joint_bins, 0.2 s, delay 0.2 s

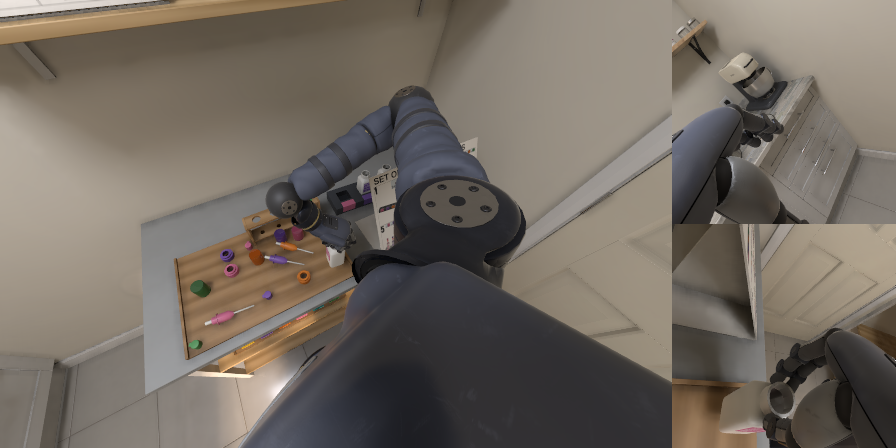R joints 77 63 -105 129 88 -104 -146, 276 -309 167, 0 1 -100, -81 -59 -1, 25, tips 15 26 124, 24 66 125, 6 65 125, -10 42 57, -22 41 51. L joints 46 110 -47 141 43 -56 79, 429 420 386, 32 11 -94, -88 -32 -34, 96, tips 15 12 123, 21 -106 124, 4 -106 125, -13 -107 122, -28 -104 102. Torso joints 853. Base. Head -54 55. Camera 93 -58 703, 34 -46 -82, -81 -59 0

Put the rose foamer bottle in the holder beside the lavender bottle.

131 141 135 119 147 134 147 26 128 128 128 128 128 128 128 128 128 128 128 128 128 128 128 128 129 126 128 127 129 129 255 128 128 128 128 128 128 128 128 128 128 128 128 128 128 128 129 128 128 128 128 128
